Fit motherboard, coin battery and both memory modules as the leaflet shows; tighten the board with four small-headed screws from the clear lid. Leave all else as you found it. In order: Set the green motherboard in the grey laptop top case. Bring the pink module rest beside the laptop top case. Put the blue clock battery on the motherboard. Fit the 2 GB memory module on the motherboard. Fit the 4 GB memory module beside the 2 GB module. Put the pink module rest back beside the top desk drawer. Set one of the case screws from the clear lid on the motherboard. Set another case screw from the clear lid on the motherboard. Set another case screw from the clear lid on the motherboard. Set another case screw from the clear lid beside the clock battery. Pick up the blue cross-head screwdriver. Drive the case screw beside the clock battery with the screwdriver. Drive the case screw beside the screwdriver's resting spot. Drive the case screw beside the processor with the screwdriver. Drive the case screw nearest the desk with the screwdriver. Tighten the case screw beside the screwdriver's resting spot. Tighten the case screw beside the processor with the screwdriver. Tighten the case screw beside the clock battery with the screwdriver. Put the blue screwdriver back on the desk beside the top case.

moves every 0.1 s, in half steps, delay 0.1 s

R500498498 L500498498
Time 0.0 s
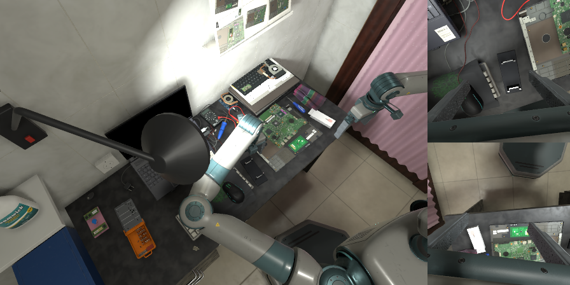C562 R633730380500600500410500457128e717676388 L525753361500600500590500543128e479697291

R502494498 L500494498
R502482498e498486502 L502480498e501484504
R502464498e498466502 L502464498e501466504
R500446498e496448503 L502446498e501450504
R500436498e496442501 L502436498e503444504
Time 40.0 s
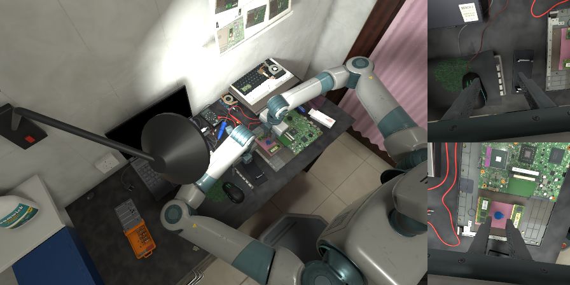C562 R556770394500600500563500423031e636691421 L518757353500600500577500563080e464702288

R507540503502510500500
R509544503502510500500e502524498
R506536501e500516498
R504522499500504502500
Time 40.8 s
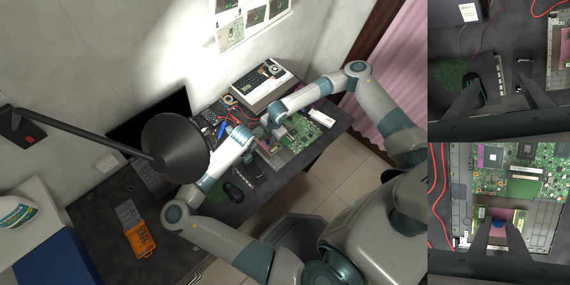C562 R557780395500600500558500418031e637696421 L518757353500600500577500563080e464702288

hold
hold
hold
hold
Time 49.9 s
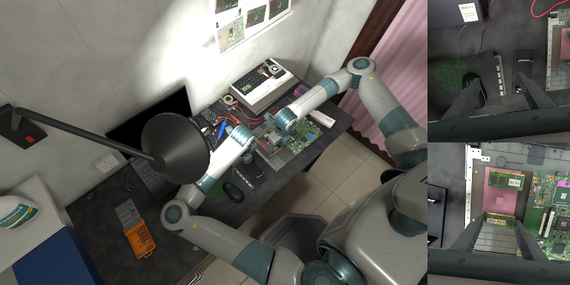C562 R565780385500600500581500559067e639692422 L518757353500600500577500563080e464702288

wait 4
R500490500
R502480500500504500500
R505468503500518500500
R512466508500534500500
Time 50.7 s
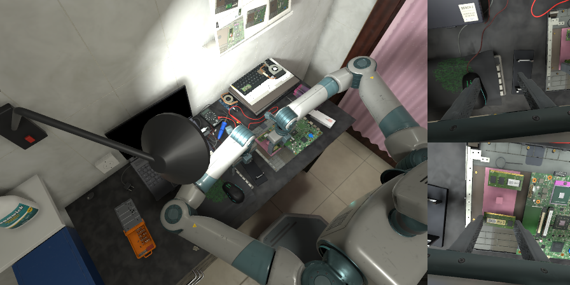C562 R565778385500600499582501558067e639691422 L518757353500600500577500563080e464702288

R519474515502558500500
R524486520500576500500
R528494524500588498500
R528498524500592498500
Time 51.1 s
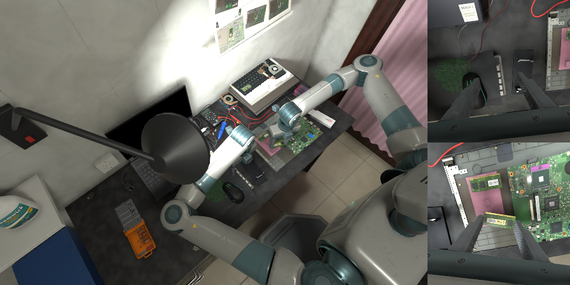C562 R568774388499600500597501524067e643690422 L518757353500600500577500563080e464702288

R529498526502594498500e533506501
R529498526502596500500e535500500
R529498526502596500500
R528500524500592500500
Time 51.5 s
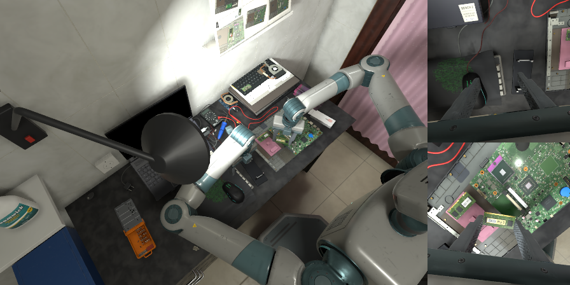C562 R573774393500600500594500465067e650691422 L518757353500600500577500563080e464702288

R526508522500580500500
R521516517500566500500
R514524510500542500500
R505524503502522500500
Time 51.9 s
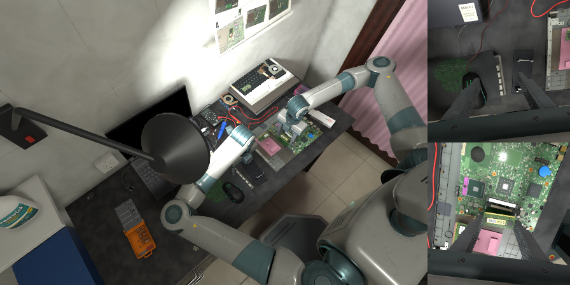C562 R577776397500600500567500426067e657693422 L518757353500600500577500563080e464702288

R502516500
hold
R500500498500502500500
hold
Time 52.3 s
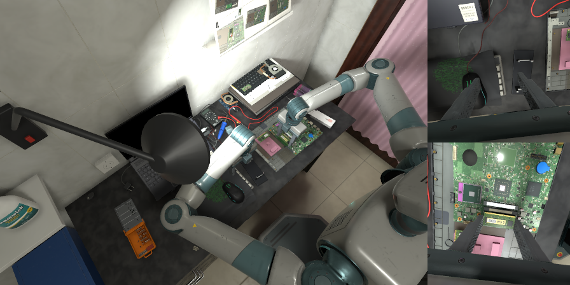C562 R578779397500600501562500422067e657695422 L518757353500600500577500563080e464702288

hold
R500500498
R500504498
R502506498
